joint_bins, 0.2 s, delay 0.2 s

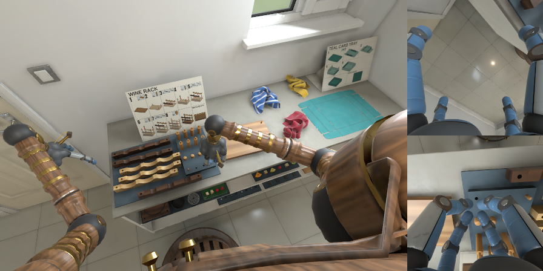R joints 68 45 -110 116 42 -96 11, 500 -194 85, 0 0 -100, 74 67 0, 18, tips 0 -19 179, 19 0 178, 0 19 179, -19 0 179. L joints 17 22 8 91 -3 -113 64, 638 480 125, 0 0 -100, 0 -100 0, 195, tips 0 110 179, 110 0 179, 0 -110 179, -110 0 179. Torso joints 549. Base. Head -18 56. Camera 104 -22 941, 53 -17 -83, -30 -95 0

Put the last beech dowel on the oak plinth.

106 119 138 123 123 122 139 23 128 128 128 128 128 128 128 128 128 128 128 128 128 128 128 128 128 128 128 255 128 128 128 128 128 128 128 128 128 128 128 128 128 128 128 128 128 128
